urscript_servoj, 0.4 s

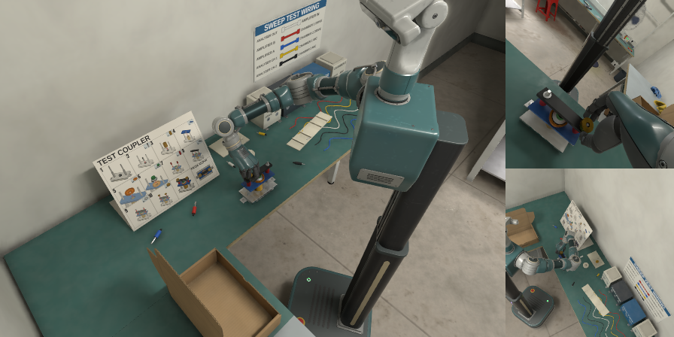R joints 54 33 -75 77 95 -95 -117, 442 -109 133, 0 0 -100, -93 37 0, 26, tips 15 26 124, 24 65 126, 6 68 125, -10 40 66, -21 39 59. Torso joints 875. Base. Camera 167 746 1113, 20 -66 -72, -96 -29 0
servoj([0.9449, 0.5693, -1.3142, 1.3410, 1.6604, -1.6522, -2.0431])
rq_move(187)
set_thumb([0.015, 0.026, 0.124])
set_index([0.024, 0.065, 0.126])
set_middle([0.006, 0.068, 0.125])
set_ring([-0.010, 0.040, 0.066])
set_little([-0.021, 0.039, 0.059])
set_torso([0.875])
set_base([0.000, 0.000, 0.0000])

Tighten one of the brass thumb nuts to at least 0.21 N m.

servoj([0.8916, 0.6370, -1.2498, 1.4023, 1.6810, -1.5308, -1.8419])
rq_move(195)
set_thumb([0.015, 0.025, 0.124])
set_index([0.024, 0.064, 0.125])
set_middle([0.006, 0.060, 0.125])
set_ring([-0.010, 0.040, 0.065])
set_base([0.000, 0.000, 0.0003])
